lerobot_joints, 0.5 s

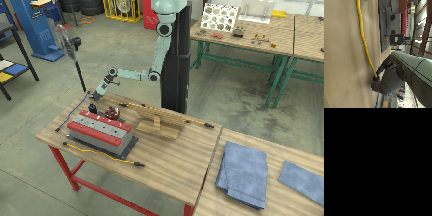R joints 73 7 89 44 -61 -116, 370 -515 10, 22 -67 -71, 95 31 0, 15, tips 20 32 148, 20 80 150, 8 53 89, -13 48 79. Torso joints 699. Base. Camera 1439 591 1186, -67 -31 -67, -41 91 -2
{"j1.pos": 72.8, "j2.pos": 7.1, "j3.pos": 89.2, "j4.pos": 44.3, "j5.pos": -60.6, "j6.pos": -116.1, "grip.pos": 13, "thumb_x.pos": 20.0, "thumb_y.pos": 32.4, "thumb_z.pos": 148.2, "index_x.pos": 20.5, "index_y.pos": 79.8, "index_z.pos": 150.0, "middle_x.pos": 7.6, "middle_y.pos": 52.7, "middle_z.pos": 89.3, "ring_x.pos": -13.4, "ring_y.pos": 48.3, "ring_z.pos": 79.5, "t1.pos": 699.5, "forward.pos": 0.0, "left.pos": 0.0, "turn_left.pos": 0.0}

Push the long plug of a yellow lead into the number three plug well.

{"j1.pos": 72.8, "j2.pos": 7.1, "j3.pos": 89.2, "j4.pos": 44.3, "j5.pos": -60.6, "j6.pos": -116.1, "grip.pos": 0, "thumb_x.pos": 19.8, "thumb_y.pos": 38.5, "thumb_z.pos": 147.8, "index_x.pos": 21.2, "index_y.pos": 71.4, "index_z.pos": 149.1, "middle_x.pos": 7.5, "middle_y.pos": 52.8, "middle_z.pos": 89.5, "ring_x.pos": -13.3, "ring_y.pos": 48.3, "ring_z.pos": 79.6, "t1.pos": 699.5, "forward.pos": 0.0, "left.pos": 0.0, "turn_left.pos": 0.0}
